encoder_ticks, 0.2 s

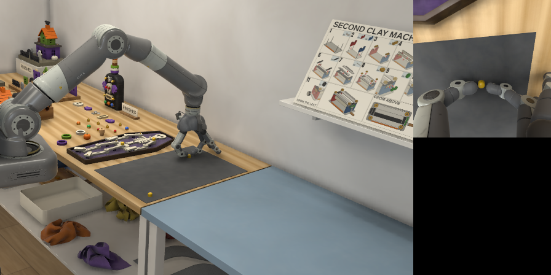R joints 0 46 2 78 -20 66 -19, 711 22 9, 0 0 -100, 100 7 0, 16, tips 0 -21 158, 30 124 157, 0 18 160, -30 121 161. Torso joints 646. Base. Camera -275 -1666 786, 50 80 -34, 86 -51 7
2042,2566,2072,2940,1824,2799,1832,16,0,-21,158,30,124,157,0,18,160,-30,121,161,646,0,0,2048

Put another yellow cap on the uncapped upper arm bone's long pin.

2043,2567,2072,2939,1824,2800,1831,7,0,-16,157,30,125,157,0,13,160,-30,124,157,646,0,0,2048
